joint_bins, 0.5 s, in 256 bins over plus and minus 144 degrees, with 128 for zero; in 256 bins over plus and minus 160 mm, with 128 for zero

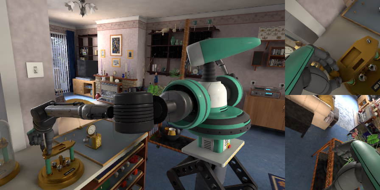R joints 108 80 -43 100 -92 113 -162, 379 -427 1283, 0 -1 -100, 100 -1 0, 96, tips 15 -12 123, 21 106 124, 4 106 125, -13 107 122, -28 104 102. L joints 65 109 -70 91 112 -45 -21, 396 619 958, -2 0 -100, -100 -4 2, 13, tips 19 -32 124, 24 -60 124, 6 -61 125, -10 -40 59, -21 -39 54. Torso joints 247. Base. Camera -278 738 1332, 70 -67 -22, -68 -73 4

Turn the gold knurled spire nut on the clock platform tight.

128 128 128 128 128 128 128 255 128 128 128 128 128 128 128 128 128 128 128 128 128 128 128 131 125 127 122 136 121 110 49 131 140 131 129 123 129 128 121 130 128 128 129 128 128 129 128 128 128 128
